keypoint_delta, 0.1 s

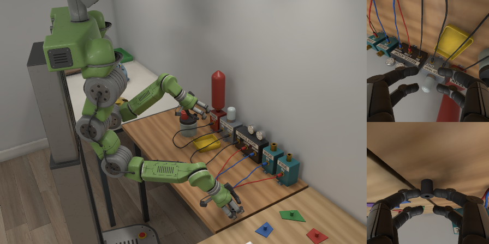R 168 1033 1063, 61 79 8, -13 0 99, 21, tips 19 -19 131, 18 17 131, -18 17 131, -18 -17 131. L 57 869 1521, 65 76 6, -55 41 73, 33, tips 18 25 131, 18 -24 131, -18 -25 131, -18 25 131. Base. Camera 1061, -2 51 86, 100 5 0

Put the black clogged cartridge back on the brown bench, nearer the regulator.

R500500500500500496499500504t500498499i500501499m500495500r500505500 L500500500497502503502498497t500501501i500500500m500500500r500500500
